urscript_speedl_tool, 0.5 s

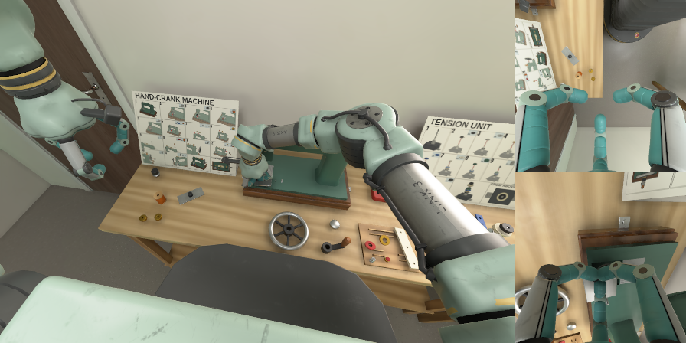R -4 605 439, 7 98 19, 63 -19 75, 4, tips 0 -11 131, 6 0 130, -12 6 133. L -295 296 258, -1 100 0, 36 0 -93, 40, tips 0 28 133, 24 -14 133, -24 -14 133. Base. Head 10 52. Camera 692, 0 79 62, 100 0 0

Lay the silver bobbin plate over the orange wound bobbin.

speedl(in_tool([0.002, 0.001, 0.005, 0.00, 0.00, 0.00]), a=5) # right
rq_move(255) # right
set_thumb([0.000, 0.000, 0.000]) # right
set_index([0.000, 0.000, 0.000]) # right
set_middle([0.000, 0.000, 0.000]) # right
speedl(in_tool([0.000, 0.000, 0.000, 0.00, 0.00, 0.00]), a=5) # left
rq_move(183) # left
set_thumb([0.000, 0.000, 0.000]) # left
set_index([0.000, 0.000, 0.000]) # left
set_middle([0.000, 0.000, 0.000]) # left
set_base([0.000, 0.000, 0.000])
set_head([0.00, 0.00])
